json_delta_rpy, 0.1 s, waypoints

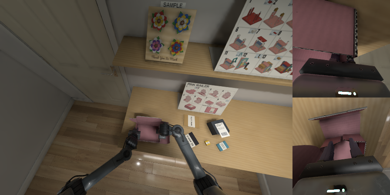R 327 -120 76, 2 -1 -100, -100 9 -2, 49. L 367 91 25, 56 -5 -83, 10 100 0, 13. Base. Head 0 63. Camera 223 0 946, 45 0 -89, 0 -100 0

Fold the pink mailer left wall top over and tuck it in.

{"right": {"position": {"x": -2.8, "y": -0.1, "z": -11.2}, "rotation": {"roll": 0.3, "pitch": 1.0, "yaw": 0.0}, "grip": 0.55}, "left": {"position": {"x": -1.2, "y": 0.1, "z": -17.7}, "rotation": {"roll": -0.4, "pitch": -1.0, "yaw": -0.6}, "grip": 0.10}, "base": {"forward": 0.5, "left": 0.3, "turn_left": 0.0}, "head": {"pan": -0.5, "tilt": 0.1}}
